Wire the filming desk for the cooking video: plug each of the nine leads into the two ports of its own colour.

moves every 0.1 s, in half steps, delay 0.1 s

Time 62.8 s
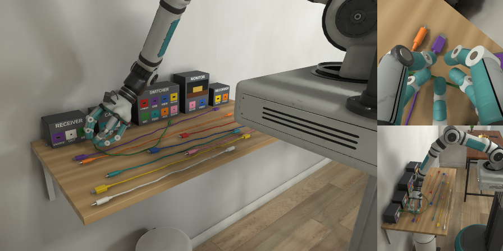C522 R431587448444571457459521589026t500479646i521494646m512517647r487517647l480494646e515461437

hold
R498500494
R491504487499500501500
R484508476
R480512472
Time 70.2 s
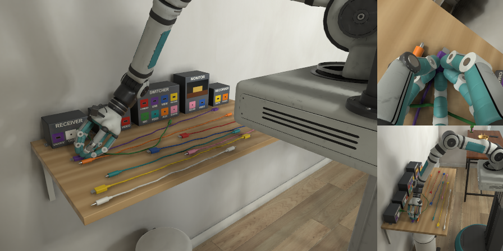C522 R424595440444571457460522589010t500487647i513496647m507510648r493512648l487494647e509468434

R506498500t500506499i494502499m495493501r504493500l506504499
Rt500506499i493502501m494492499r504492501l508504501
Rt500507499i492503501m495492497r505491499l509504500
Rt500508498i490503499m495492496r501495497l511505498
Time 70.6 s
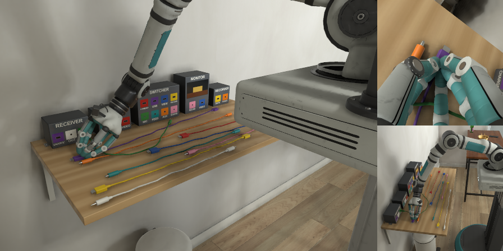C522 R424594441443571457460522589004t500489648i511496649m505507651r495510650l489495650e510467434

Rt500511498i489504496
Rt500513496i485505493m494492495r506488494l513506494
Rt500513493i482506491m493489493r509484493l516506492
R501496499m493488493l517506492
